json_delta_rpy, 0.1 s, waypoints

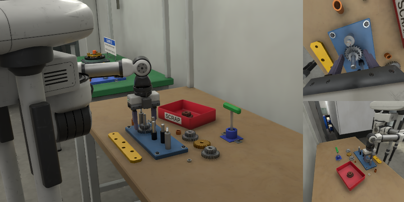R 620 187 862, 0 0 -100, 95 -31 0, 59. Base. Camera -105 -815 1340, 58 76 -30, 79 -62 -5

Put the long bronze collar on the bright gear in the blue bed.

{"arm": {"position": {"x": 0.0, "y": 0.0, "z": 20.0}}, "base": {"forward": 0.0, "left": 0.3, "turn_left": 0.0}}
